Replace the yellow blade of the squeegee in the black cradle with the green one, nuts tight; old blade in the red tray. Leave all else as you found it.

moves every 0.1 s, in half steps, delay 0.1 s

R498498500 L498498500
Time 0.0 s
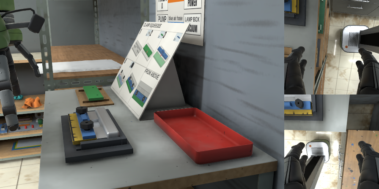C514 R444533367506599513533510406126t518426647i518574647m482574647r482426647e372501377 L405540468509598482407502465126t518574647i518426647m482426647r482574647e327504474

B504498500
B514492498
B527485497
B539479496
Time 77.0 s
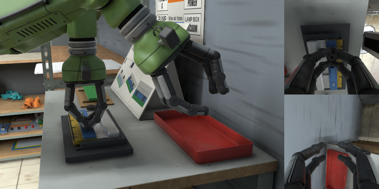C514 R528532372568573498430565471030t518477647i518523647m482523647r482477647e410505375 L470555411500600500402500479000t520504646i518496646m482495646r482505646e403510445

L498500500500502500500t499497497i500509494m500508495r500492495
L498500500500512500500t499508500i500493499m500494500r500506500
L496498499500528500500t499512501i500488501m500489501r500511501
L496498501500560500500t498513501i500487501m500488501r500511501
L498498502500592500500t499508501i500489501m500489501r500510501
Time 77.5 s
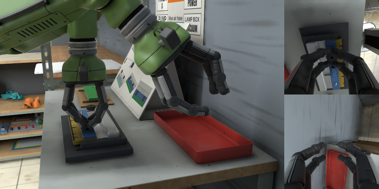C514 R528532372568573498430565471030t518477647i518523647m482523647r482477647e410505375 L470556411500600500401500489003t519510646i518491645m482491645r482509645e403510445

L498498502500606500500t499502500i500496500r500504500
L498498502498608500500t500499500i500500501m500499500r500500501
L498500502500608500500i500502500m500502500r500498500
L498498502500608500500
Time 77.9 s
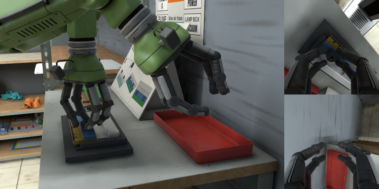C514 R528532372568573498430565471030t518477647i518523647m482523647r482477647e410505375 L470556411500600500420500560019t518517646i518482647m482481646r482518647e403509445

L498498502500608500500
L498500502500608500500m500501500
L498498500500608500500
L496498501500608500500
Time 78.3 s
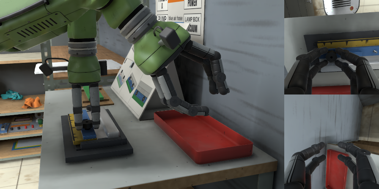C514 R528532372568573498430565471030t518477647i518523647m482523647r482477647e410505375 L470556411500600500491500600017t518517646i518484647m482483646r482516646e402508445

L496498501500608500500
L498498502500608500500
L498498502500608500500
L498500502500608500500
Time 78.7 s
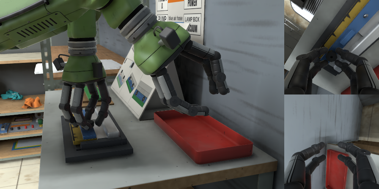C514 R528532372568573498430565471030t518477647i518523647m482523647r482477647e410505375 L470555411500600500567500574017t518517646i518484647m482484646r482516646e402506446

L498498502500608500500
L498498502500608500500
L498498502500610500500
L498498502500608500500
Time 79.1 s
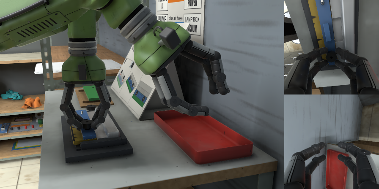C514 R528532372568573498430565471030t518477647i518523647m482523647r482477647e410505375 L470556411500600501600500501017t518517646i518484647m482484646r482516646e402504446

L498498502498608500500
L496500501498608500500
L498498502500608500500
L498498500500608500500
